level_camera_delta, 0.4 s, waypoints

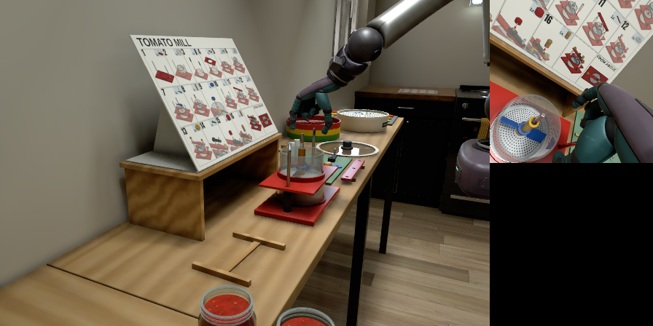R 165 201 987, -2 100 3, -84 -4 55, 48, tips 15 6 121, 15 94 125, 6 44 74, -10 40 66, -21 39 59. Base. Camera 395, 0 29 96, 100 0 0

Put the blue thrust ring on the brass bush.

R551538589499546499480t501513485i501483482m500500500r500500500l500500500 B500500500
